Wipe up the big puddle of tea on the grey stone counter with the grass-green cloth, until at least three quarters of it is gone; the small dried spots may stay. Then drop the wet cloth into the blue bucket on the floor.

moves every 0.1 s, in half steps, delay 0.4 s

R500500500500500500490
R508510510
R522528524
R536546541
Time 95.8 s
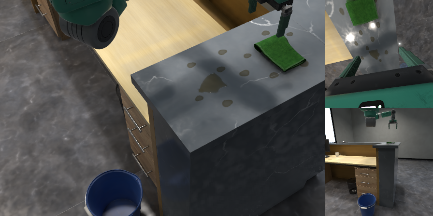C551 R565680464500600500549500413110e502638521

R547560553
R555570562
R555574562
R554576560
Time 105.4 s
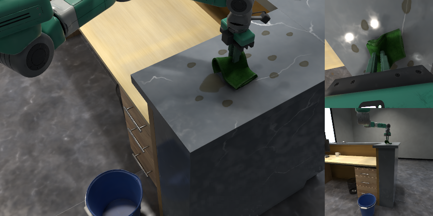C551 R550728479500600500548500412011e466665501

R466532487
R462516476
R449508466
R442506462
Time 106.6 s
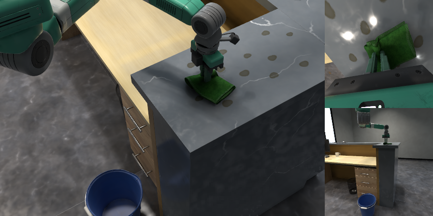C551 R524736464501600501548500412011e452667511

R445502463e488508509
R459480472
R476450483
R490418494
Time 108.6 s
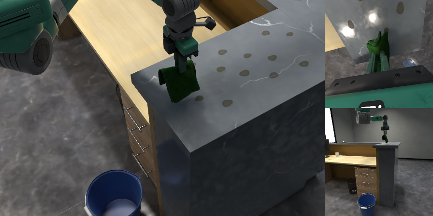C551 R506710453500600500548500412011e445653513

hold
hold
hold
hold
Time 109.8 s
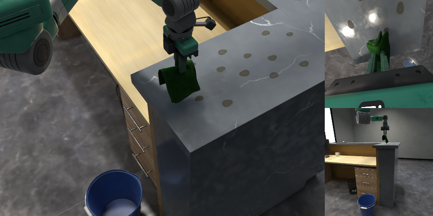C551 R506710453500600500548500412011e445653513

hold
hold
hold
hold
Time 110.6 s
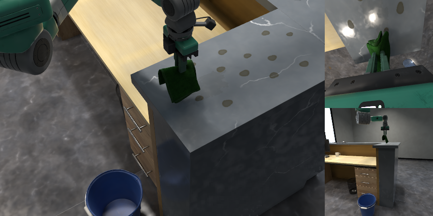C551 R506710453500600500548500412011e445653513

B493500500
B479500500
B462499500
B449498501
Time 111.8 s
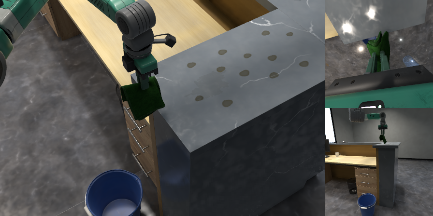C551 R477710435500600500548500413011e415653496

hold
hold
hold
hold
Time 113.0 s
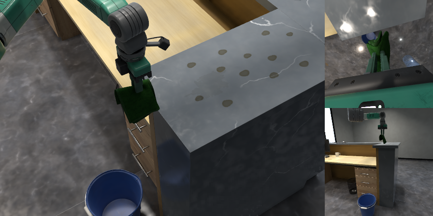C551 R476710435500600500548500413011e414653495

hold
hold
R479500517
R454500535
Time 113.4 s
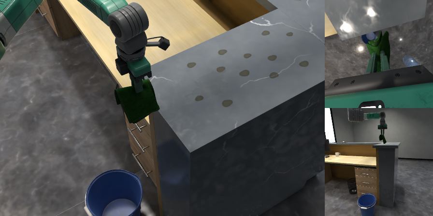C551 R476710435500600500548500413011e414653495

R428500555
R416500564
R407500570
R409500570
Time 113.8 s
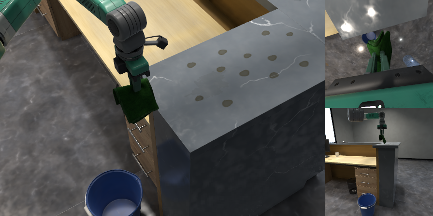C551 R470710439500600500548500413011e408654498

R409500570
R409502570
R407506570
R411516569
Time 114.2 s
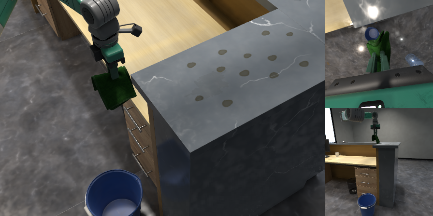C551 R453710452501600500548500413011e384655504

R423542560
R439568548
R462592531
R479608515
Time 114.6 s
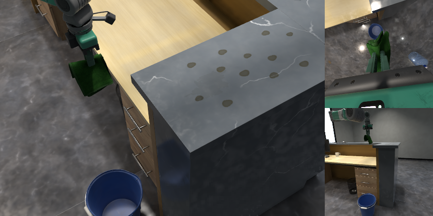C551 R433712468500600500548500413011e356660502

R495612503
R498614500e499564494
R500614500e503564493
R500614500e502562491
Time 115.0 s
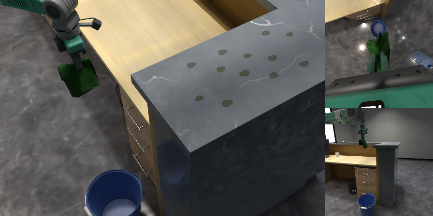C551 R426729473500600499548500413011e343670498

R500614500e506558490
R502614500e510558490
R502616500e510560488
R500612500e509558486
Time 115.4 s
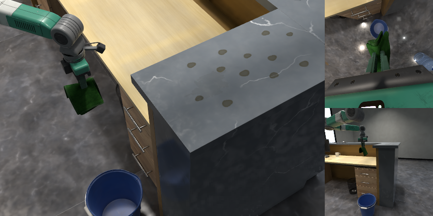C551 R425756473500600500548500413011e343683497

R500614498e511558483
R500616500e515556482
R500614500e516554482
R500616500e518558480
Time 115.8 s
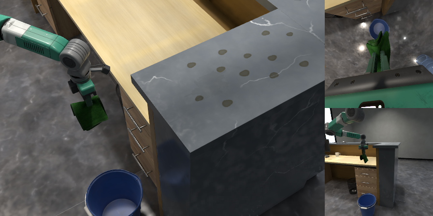C551 R425776473500600500549500413011e345695494

R500614498e520556479
R500614500e523556476
R500614500e527556474
R500614500e528556471
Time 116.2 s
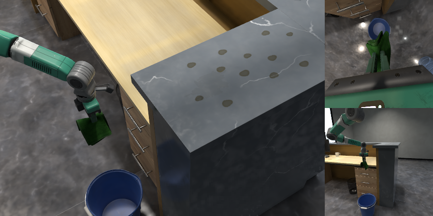C551 R425800473499600500549500413011e348707490

R500614500e532556468
R500614500e535556465
R500614500e541554464
R500614500e547554461
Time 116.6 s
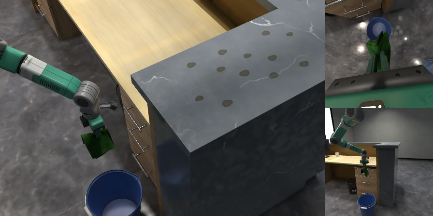C551 R425824473500600500548500413011e354719485

R500614502e551556454
R500610500e556554449
R500604500e562550447
R502594500e565546444
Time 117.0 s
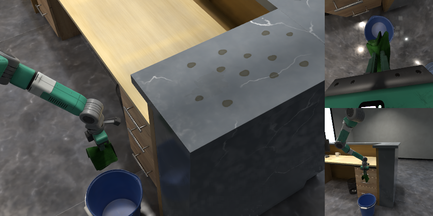C551 R425848473500600499548500413011e363730478

R502576502e562538447
R500560502
R498534502
hold
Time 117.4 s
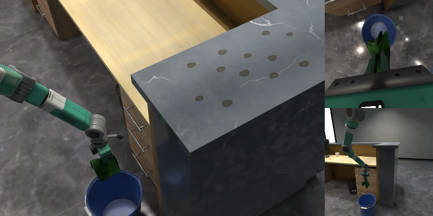C551 R425870473500600499548500412011e375741467

hold
hold
hold
hold
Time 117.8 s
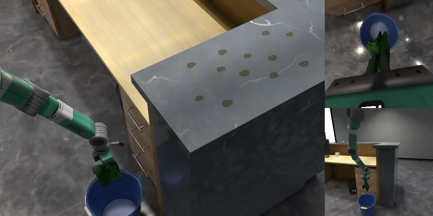C551 R425878473500600500548500412011e383745460

hold
R500506500e500506500
R500516500e500516500
R500528500e500528500
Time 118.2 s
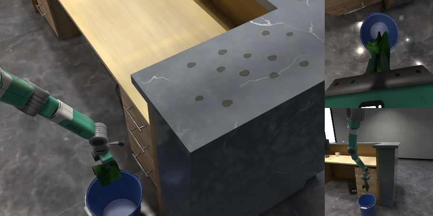C551 R425878473500600500548500413011e383745460

R500538500e500538500
R500546500e505546497
R500554500e516548488
R500552500e512546491
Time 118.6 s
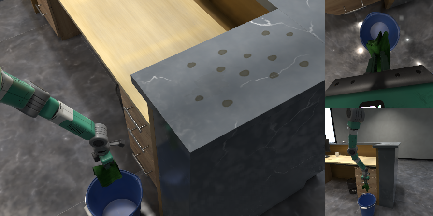C551 R425881473500600500548500413011e383748460

R502546500e502544498
R500544502e500544500
R500546500e502546498
R502542498e498542500
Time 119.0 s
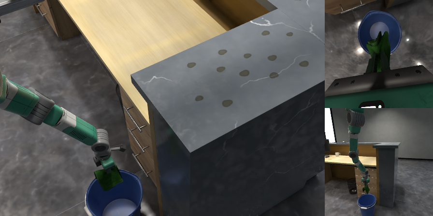C551 R425893473500600500548500413011e386758458

R500542500e498542500
R498542502e497542503
R500542500e498544502
R500544500e500544500
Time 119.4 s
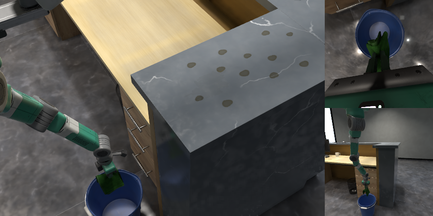C551 R425902473500600500548500413011e386767458

R500544500e502544498
R502544500e502544498
R500542500e500542500
R500542500e498542502
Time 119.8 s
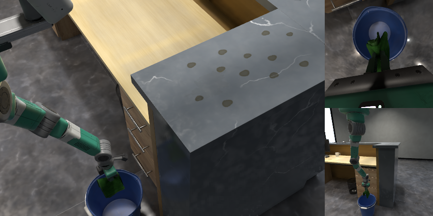C551 R425910473500600500549500413011e385776458

R500544500e498542502
R500544500e497544503
R500544500e496544501
R500540500e493542506
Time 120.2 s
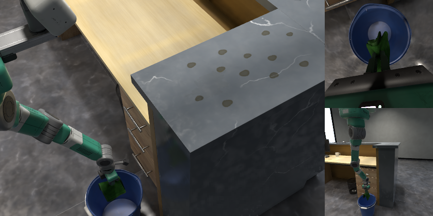C551 R425920473500600500548500413011e386785458

R500532500e484538512
R500520502e486526511
hold
hold
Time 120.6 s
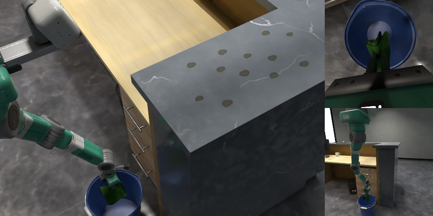C551 R425928473500600500548500413011e385794459

hold
hold
hold
R500498500500500500540
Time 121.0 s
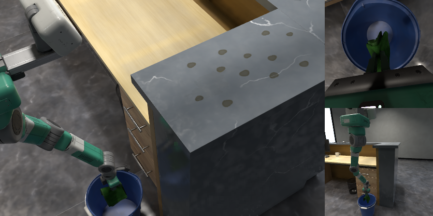C551 R426930473500600500548500413011e383797460

R500494500500500500540
R500488500500500500540
R500480500500500500540
R500462500500500500540
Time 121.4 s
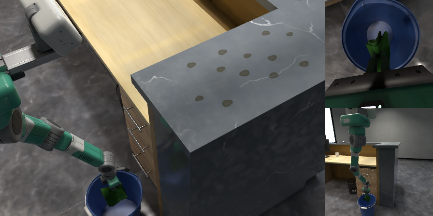C551 R426930473500600500548500413018e383797460

R498442500500500500532
R498426502e441464546
R498422500e446464541
R500432498e456468534
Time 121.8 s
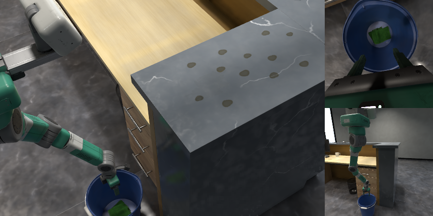C551 R426924473500600500548500412107e378795464

R500450498e471474525
R500474498
hold
hold
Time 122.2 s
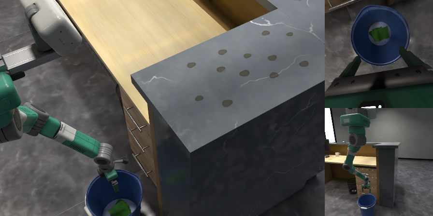C551 R425910473500600501549500413110e367788473

R502500500
hold
hold
hold
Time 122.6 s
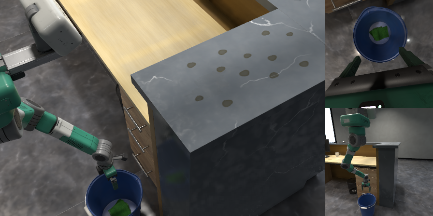C551 R425907473500600500549500413110e365786475

hold
hold
hold
hold
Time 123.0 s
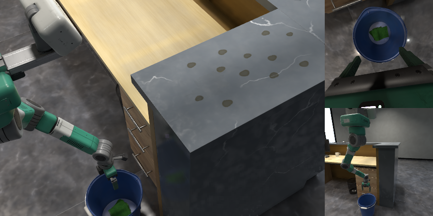C551 R425907473500600500549500413110e365786475

hold
hold
hold
hold
